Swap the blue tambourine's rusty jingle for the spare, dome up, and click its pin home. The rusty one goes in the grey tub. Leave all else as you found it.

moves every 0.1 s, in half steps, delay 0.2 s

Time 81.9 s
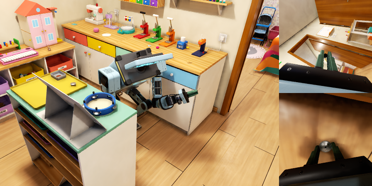C533 R483902572500600500405500532039e451800624 L616716597588453491547588502011e551788661

R500496502
R502488502
R504478504
R506470506
R510466510
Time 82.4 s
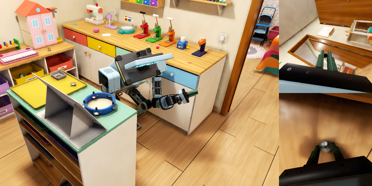C533 R484899573500600500405500533039e450800627 L616716596588453491547588502011e551788661

R510470512
R508476510
R506486506
hold
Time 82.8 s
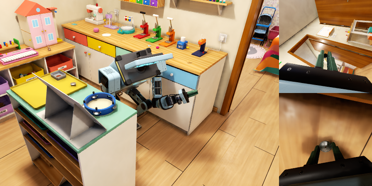C533 R486893575500600500405500533039e449800632 L616716597588453491547588502011e551788661

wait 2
R500498500 L500498500
R498488500e498492504 L500488500e498490498
R498472502e500482510 L500472500e496478496
R500456500e502474514 L500454502e496466492
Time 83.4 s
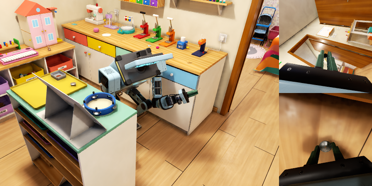C533 R486892576500600500405500533039e449799633 L616716596588453491547588502011e551787661

R502444498498502500500e504470516 L500442502e496460488
R502450498e504466512 L498448502e496458492
R502456498500500500500e506464506 L498454500e496458498
R500458498e506462502 L500460500e498458502
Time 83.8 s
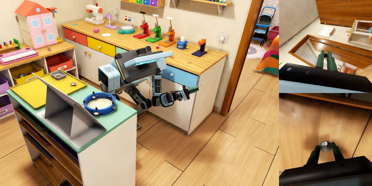C533 R486881576500600499406500533039e449793636 L616705597588453491547588502011e550779658

R500456498e506460504 L500456500e500454502
R500458500e506458502 L500458500e500454504
R500462500e506456500 L500462500e500454506
R500472502e508456496 L502474498e502458512
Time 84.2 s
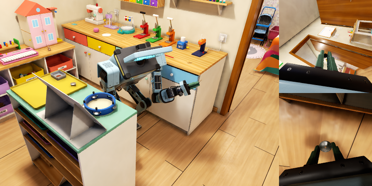C533 R486872575500600499406500533039e451784637 L616695597588453491547588502011e550769659

R500486502e508468496 Le502472512
L502500498
hold
R500500500
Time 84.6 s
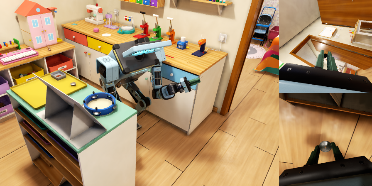C533 R486867576500600499406500533039e452777636 L616691597588453491547588502011e550763661

hold
hold
R500496500 L500496500
R500490498e502492500 L498490500e500490500
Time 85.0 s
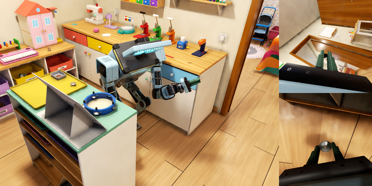C533 R486867576500600499406500533039e452777636 L617691596588453491547588502011e551763661

R500484498e504482498 L498484502e500482502
R502478498e504474498 L500476502e500474504
R500472498e502468498 L500472500e500468504
R500466498e502462496 L500466500e500460506
